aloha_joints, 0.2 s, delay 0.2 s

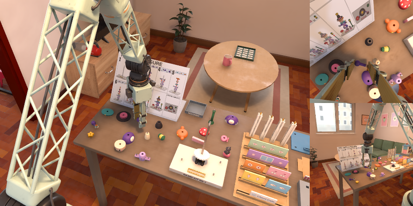R joints 3 32 121 -1 28 40, 662 -35 73, -1 0 -100, -68 -73 1, 56. Torso joints 13. Camera -125 -415 956, 70 27 -66, 38 -92 3
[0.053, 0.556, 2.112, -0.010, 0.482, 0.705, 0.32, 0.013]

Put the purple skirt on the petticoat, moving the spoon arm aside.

[0.032, 0.608, 2.073, -0.007, 0.458, 0.380, 0.29, 0.013]
